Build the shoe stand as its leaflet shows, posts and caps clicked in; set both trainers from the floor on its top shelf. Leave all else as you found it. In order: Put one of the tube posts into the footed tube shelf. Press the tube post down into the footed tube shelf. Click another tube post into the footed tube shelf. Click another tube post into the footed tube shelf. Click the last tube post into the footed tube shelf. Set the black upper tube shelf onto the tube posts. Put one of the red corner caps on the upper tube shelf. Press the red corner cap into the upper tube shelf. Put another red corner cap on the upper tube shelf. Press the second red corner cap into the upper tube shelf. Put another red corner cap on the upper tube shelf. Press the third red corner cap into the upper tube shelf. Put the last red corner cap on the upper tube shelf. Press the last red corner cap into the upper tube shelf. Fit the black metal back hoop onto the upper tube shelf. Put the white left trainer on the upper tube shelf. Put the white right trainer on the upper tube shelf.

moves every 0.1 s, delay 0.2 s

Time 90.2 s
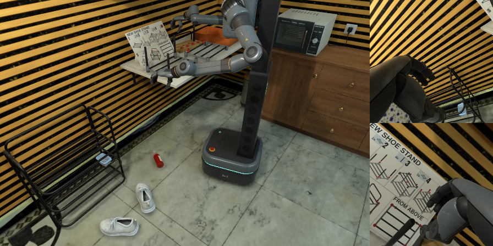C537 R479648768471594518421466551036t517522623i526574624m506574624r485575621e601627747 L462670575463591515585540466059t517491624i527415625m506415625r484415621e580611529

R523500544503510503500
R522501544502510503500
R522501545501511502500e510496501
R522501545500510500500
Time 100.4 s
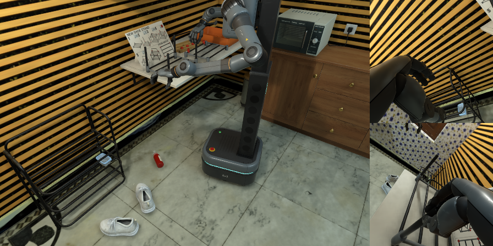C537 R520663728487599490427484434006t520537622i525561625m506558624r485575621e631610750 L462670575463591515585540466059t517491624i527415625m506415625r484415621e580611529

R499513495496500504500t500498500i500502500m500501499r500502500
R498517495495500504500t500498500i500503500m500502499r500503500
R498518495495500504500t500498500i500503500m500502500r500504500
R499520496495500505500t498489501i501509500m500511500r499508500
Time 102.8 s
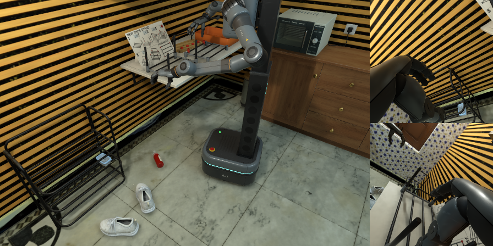C537 R519649733473594480424466444096t517488622i529605624m506607624r482607621e637609747 L462670575463591515585540466059t517491624i527415625m506415625r484415621e580611529

R495504533497518504500
R499507532498518502500
R503511530499518500500
R508514528499518498500
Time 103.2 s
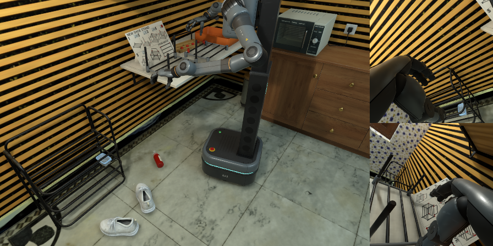C537 R516649748461591485415459468096t517488622i529605624m506607624r482607621e640612743 L462670575463591515585541466059t517491624i527415625m506415625r484415621e580611529

R513517525499518496500
R517520522499517494500
R519521520499517493500
R519522520499517492500
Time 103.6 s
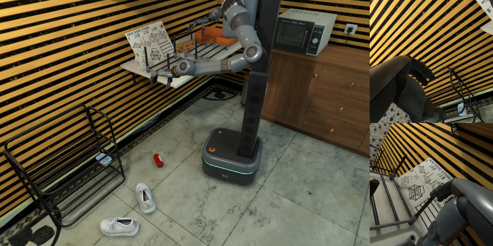C537 R520656760462592493408462493096t517488622i529605624m506607624r482607621e644612739 L462670575463591515585540466059t517491624i527415625m506415625r484415621e580611529

R520523519499517492500
R520522519499517492500
R520522520499516492500
R519522520499516491500
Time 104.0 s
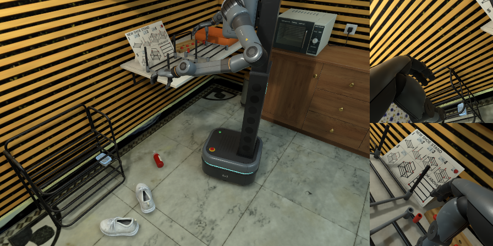C537 R529666769472596499405473518096t517487622i529605624m506607624r482607621e647617732 L462670575463591515585540466059t517491624i527415625m506415625r484415621e580611529

R519522519499517491500
R519523519499517492500
R519525519500516492500
R517526517500514493500
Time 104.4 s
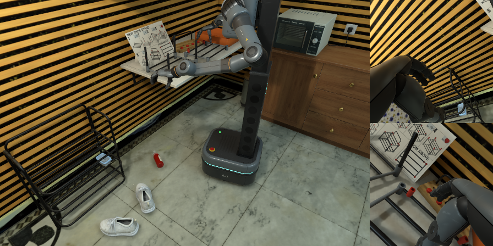C537 R538676778485599503411486542096t517487622i529605624m506607624r482607621e645624724 L462670575463591515585540466059t517491624i527415625m506415625r484415621e580611529

R511528511500509495500
R504526504
R501516501500501499500
hold
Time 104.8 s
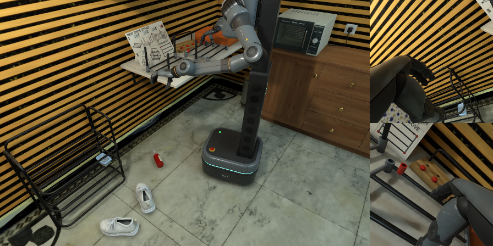C537 R544688785495600504418493557096t517487622i529605624m506607624r482607621e641631719 L462670575463591515585540466059t517491624i527415625m506415625r484415621e580611529

R500500500
hold
hold
hold
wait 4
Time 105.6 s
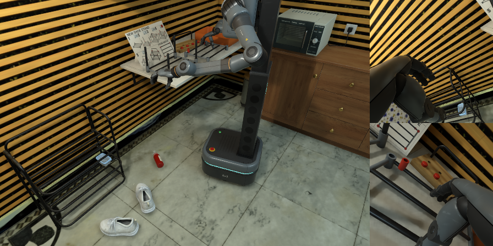C537 R544690785495600504419494558096t517487622i529605624m506607624r482607621e640632719 L462670575463591515585540466059t517491624i527415625m506415625r484415621e580611529

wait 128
R498512500500499501500
R497523500
R498526500
R499522500
R500513499
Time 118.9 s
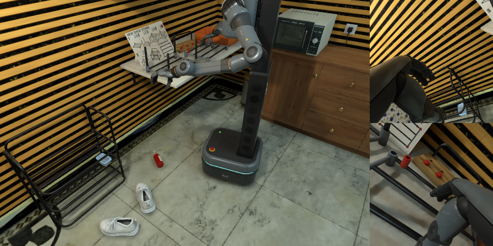C537 R544695785494600504418493557096t517487622i529605624m506607624r482607621e639633718 L462670575463591515585540466059t517491624i527415625m506415625r484415621e580611529

hold
hold
hold
hold
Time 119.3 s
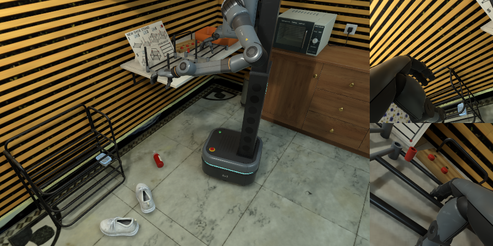C537 R543701785494600504418493557096t517487622i529605624m506607624r482607621e637635717 L462670575463591515585540466059t517491624i527415625m506415625r484415621e580611529

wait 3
Rt500505501i500499500m500499500r500499500
Rt500512502i499493501m500493500r501493500
Rt500517501i499489500m500488500r501488500
Ri500503499m500488500r501489500
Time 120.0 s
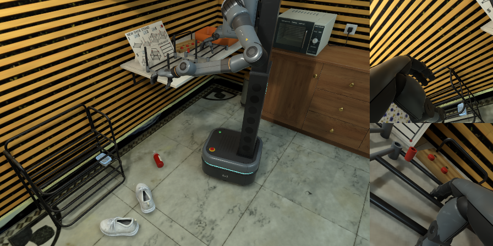C537 R544701785494600504418493557096t517489622i529604624m506607624r482607621e637635717 L462670575463591515585540466059t517491624i527415625m506415625r484415621e580611529

Rt500499500m500488500r501489500
Rt500506501i500498501m500500501r500499500
Rt500518501i499489502m500498500r500498500
Rt501532499i499483503m500498500r500498500
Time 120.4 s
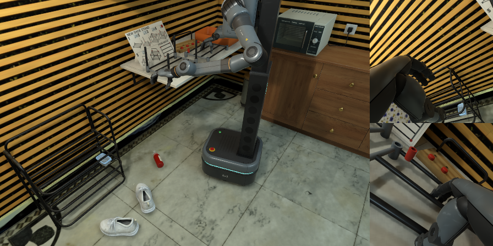C537 R544702785494600504418493557083t517500623i529603624m506596624r483596621e637635717 L462670575463591515585540466059t517491624i527415625m506415625r484415621e580611529

Ri499487502m500494500r500495501
Ri499485502m500491500
Ri499484502
hold
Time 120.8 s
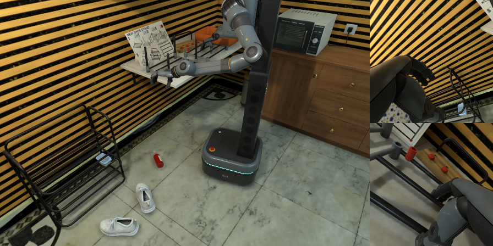C537 R544702785494600504418493557077t517504624i528599625m506596625r483598621e637635717 L462670575463591515585540466059t517491624i527415625m506415625r484415621e580611529

R500499500
hold
hold
hold
R500498501
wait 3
R500485499
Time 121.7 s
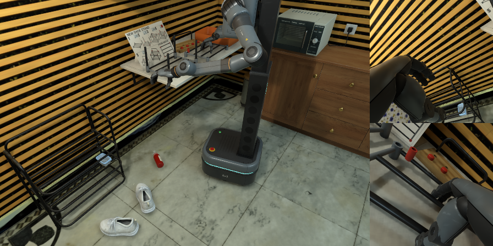C537 R544701785494600504418493557077t517503624i528598625m506596625r483597621e637635718 L462670575463591515585540466059t517491624i527415625m506415625r484415621e580611529

R500470499
R500460500
R501454501
R500451500
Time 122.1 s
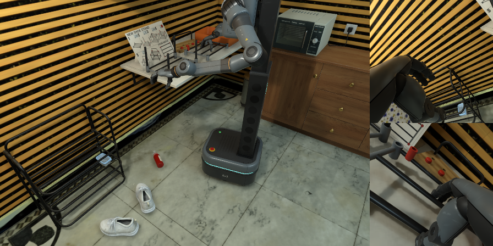C537 R543695785494600504418493557077t517503624i528598625m506596625r483597621e638633718 L462670575463591515585540466059t517491624i527415625m506415625r484415621e580611529

R500451500
R499452499
R497451498
R496451496
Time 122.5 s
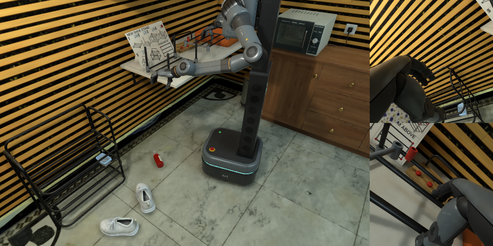C537 R544675785494600504418493557077t517503624i528598625m506596625r483597621e643628722 L462670575463591515585540466059t517491624i527415625m506415625r484415621e580611529

R493451492
R485456485
R477465477
R470479470
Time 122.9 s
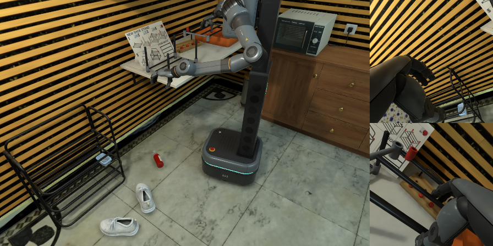C537 R542654783494600504418493557077t517503624i528598625m506596625r483597621e644623727 L462670575463591515585540466059t517491624i527415625m506415625r484415621e580611529

R466491465
R464497464500501501500 L500500500
R464498463
R464499463
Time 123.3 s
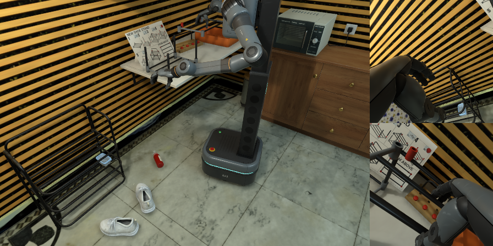C537 R530644770495600504418493557077t517503624i528598625m506596625r483597621e637624734 L462670575463591515585540466059t517491624i527415625m506415625r484415621e580611529

R464499463
R464499463
R464499463499501500500
R465498463
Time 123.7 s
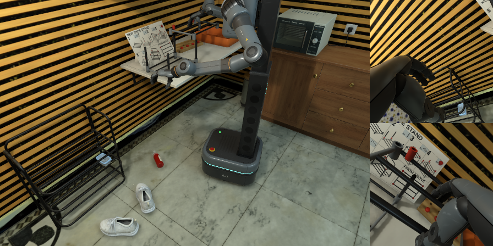C537 R514644754494600504419493558077t517503624i528598625m506596625r483597621e623629739 L462670575463591515585540466059t517491624i527415625m506415625r484415621e580611529

R465498463
R465499463500500501500
R465499463
R465498463
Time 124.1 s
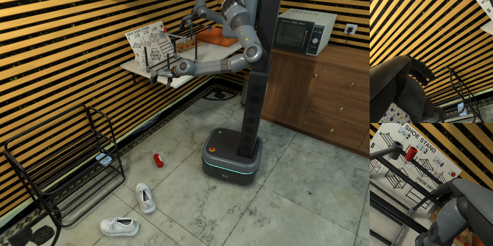C537 R498644738494600504420493559077t517503624i528598625m506596625r483597621e603634740 L462670575463591515585540466059t517491624i527415625m506415625r484415621e580611529

R465499464500501500500
R468501466
R472503470
R479505477e478498491
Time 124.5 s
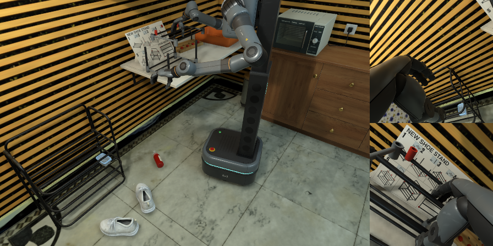C537 R483644722494600505421493560077t517503624i528598625m506596625r483597621e583636735 L462670575463591515585540466059t517491624i527415625m506415625r484415621e580611529

R486506484
R493504492
hold
hold
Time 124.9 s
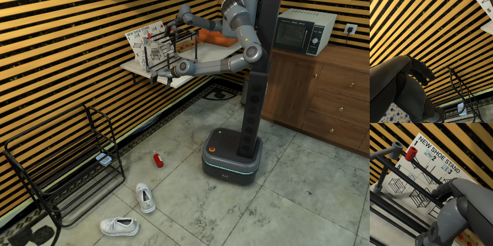C537 R473647711494600505421493560077t517503624i528598625m506596625r483597621e571636730 L462670575463591515585540466059t517491624i527415625m506415625r484415621e580611529

hold
hold
R499504500
R497509500
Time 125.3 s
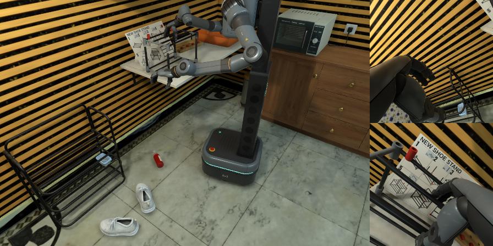C537 R472647711494600505421493560077t517503624i528598625m506596625r483597621e571636730 L462670575463591515585540466059t517491624i527415625m506415625r484415621e580611529

R498510500
R499509500501500500500
R500509500
R501510500
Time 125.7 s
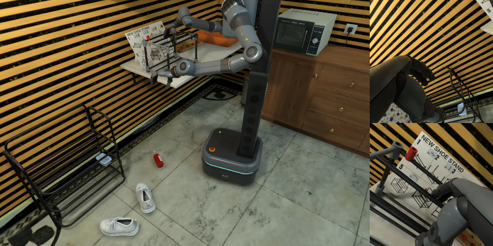C537 R471651711494600504421493560077t517503624i528598625m506596625r483597621e572636729 L462670575463591515585540466059t517491624i527415625m506415625r484415621e580611529

R501511500
R500511500
R500506500t500527498i500485501m500492499
hold
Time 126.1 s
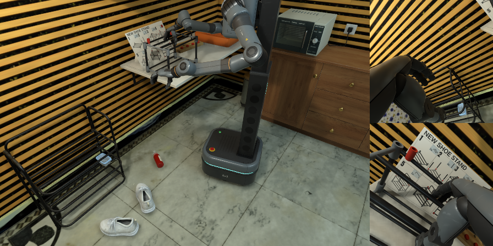C537 R471656711494600505421492560077t517503624i528597625m506595625r483597621e573637729 L462670575463591515585540466059t517491624i527415625m506415625r484415621e580611529

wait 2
R500501500t500520500i500489502m500494500r500496500
Rt500507501i500497501m500498500r500499500
R501500500t500499500i500501500m500501500r500501500
Rt500499500i500501500m500501500r500501500
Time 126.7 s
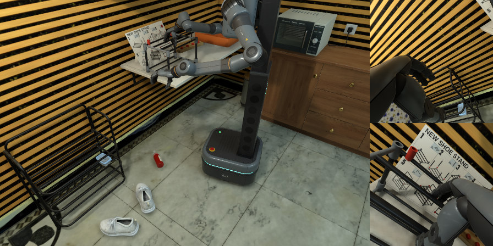C537 R471658711494600505421492561076t517503623i528597625m506595624r483597621e574637729 L462670575463591515585540466059t517491624i527415625m506415625r484415621e580611529

Rt500499500i500501500m500502500r500502500
Rt500499500i500502500m500503500r500503500
Rt500494500i500505499m500506500r499506500
Rt500486498i501506498m500509500r499507500
Rt500489499i500504499m500506500
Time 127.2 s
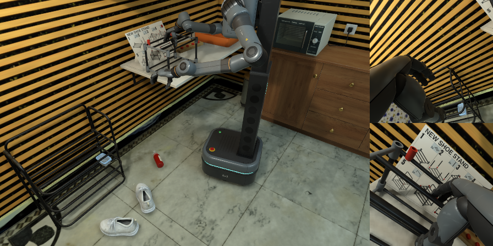C537 R471658711494600505421492560083t517500623i528600625m506598625r483599621e574637729 L462670575463591515585540466059t517491624i527415625m506415625r484415621e580611529

Rt500495500m500502500
R500500500r500499500
Ri500499501
R500498500i500498501
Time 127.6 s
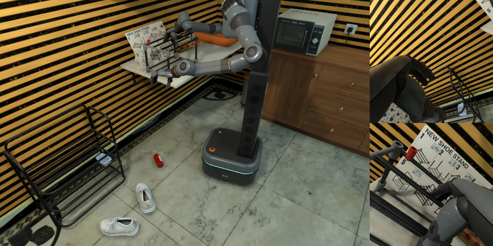C537 R471658711494600505421492560096t516488622i529606623m506606625r482606621e574637729 L462670575463591515585540466059t517491624i527415625m506415625r484415621e580611529

R500487500
R500475500
R500471500
R500475500e490494504
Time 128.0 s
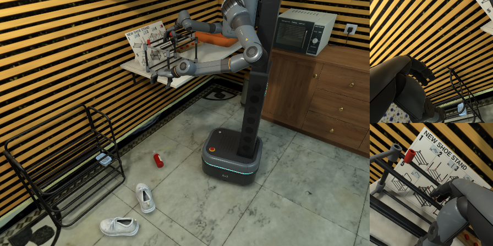C537 R471654711494600505421492560096t517489622i529604624m506605625r482605621e573637729 L462670575463591515585540466059t517491624i527415625m506415625r484415621e580611529

R500485500
hold
hold
hold
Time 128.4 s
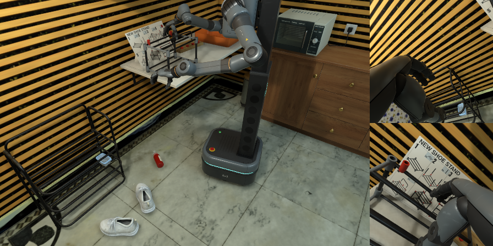C537 R471645711494600505421492560096t517489622i529604624m506605625r482605621e570635730 L462670575463591515585540466059t517491624i527415625m506415625r484415621e580611529

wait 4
R503499513501501502500t500510501i499493501m500494500r500495500
R506498527503502504500t500516501i499487501m500489500r501489500
R510496540505502506500t500515501i499488500m500488500r501488500
R512495547507502507500t500513500i499491499m500488500r501489500
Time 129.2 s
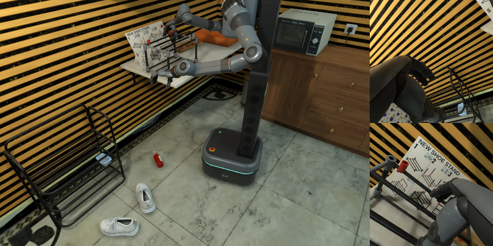C537 R472645713493600506421491561095t517491623i529602625m506604625r482604621e571635731 L462670575463591515585540466059t517491624i527415625m506415625r484415621e580611529

R512495550507503508500t500512500i499490499m500488500r501488500e533493521
R512495550507503508500t500508500i499488500m500488500r501488500
R512496551507503508500t500506500i499494500m500494500r501490500
R512497551506503508500i500495500m500495500r500495500
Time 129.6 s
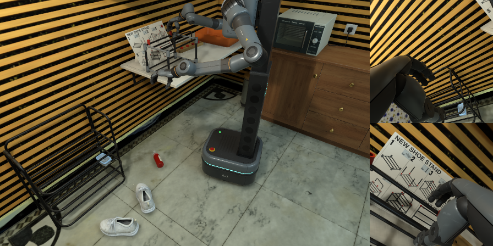C537 R476643733483597515425477562061t517510624i527587624m506588625r484588621e583633739 L462670575463591515585540466059t517491624i527415625m506415625r484415621e580611529

R512501550505503506500t500503500m500499500r500497500
R511506550504503504500t501517497i499490499m500495499e524491510
R510514549501504502500t500503500i500498500m500498500e519491508
R510521546498504499500t500496500i500501500e514493505
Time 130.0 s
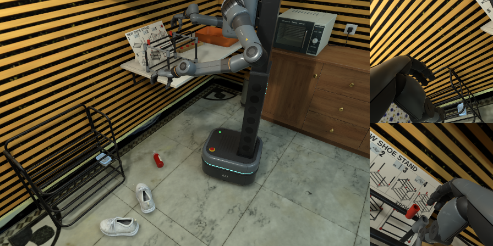C537 R481642755473593524431464562047t517516624i526579624m506580625r485579621e597630744 L462670575463591516585540466059t517491624i527415625m506415625r484415621e580611529

R508529542496503496500e507495504
R507535539494503494500e500496504
R506537536492503493500e494496504
R505540532490503492500e489496505
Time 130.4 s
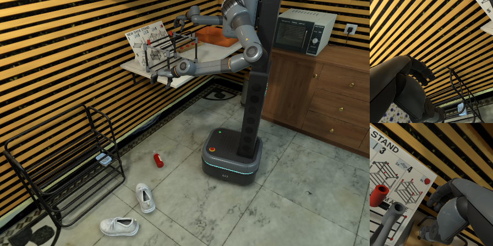C537 R485651776476594524433466567044t517517623i526577624m506578625r485578621e603627747 L462670575463591515585540466059t517491624i527415625m506415625r484415621e580611529

R505542531490503491500
R505542531491503490500
R504541528491503491500
R503540524492502493500
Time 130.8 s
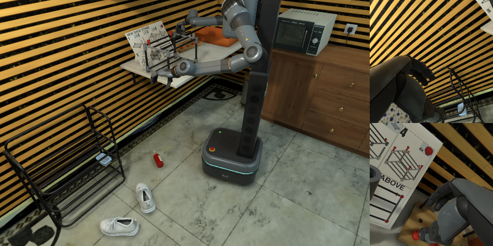C537 R488668791489599511434485573046t517516623i526577624m506578625r485578621e599625749 L462670575463591515585540466059t517491624i527415625m506415625r484415621e580611529

R502535514496501496500
R502528504
R501516500500500500500
hold
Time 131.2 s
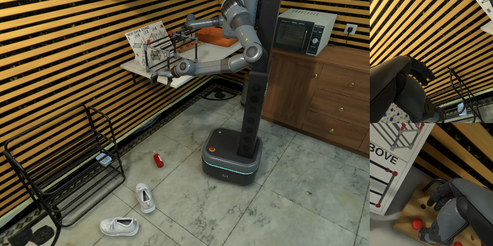C537 R489686801500600500435500576046t517516623i526577624m506578625r485578621e589625749 L462670575463591515585540466059t517491624i527415625m506415625r484415621e580611529

hold
hold
R501508500
R501515500
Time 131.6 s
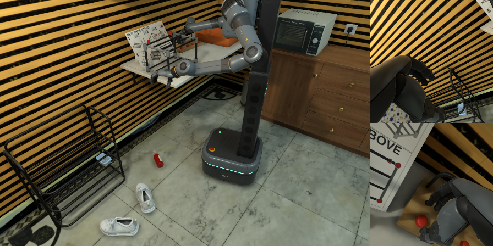C537 R490690801500600500435500576046t517516623i526577624m506578625r485578621e588626748 L462670575463591515585540466059t517491624i527415625m506415625r484415621e580611529

R501518500
R500515500501500500500
R500509500
hold
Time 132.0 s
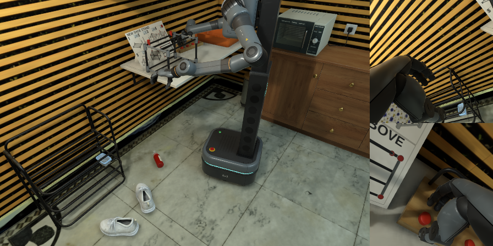C537 R490695801500600500435500576046t517516623i526577624m506578625r485578621e587628746 L462670575463591515585540466059t517491624i527415625m506415625r484415621e580611529

hold
hold
Rt500505500i500495500m500494500r501494500
Rt500511500i499490500m500489500r501489500
Rt500512500i499489500m500488500r501488500
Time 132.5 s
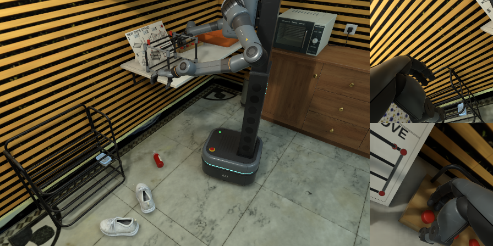C537 R490697801500600501435500576046t517516623i526577624m506578625r485578621e586628745 L462670575463591515585540466059t517491624i527415625m506415625r484415621e580611529

Rt500510500i499489500m500488500r501489500
Rt500508500i500496500m500495500r501494500
Rt500502500i500501500m500496500r500496500
Rt500499499i500498499m500499499r500495500
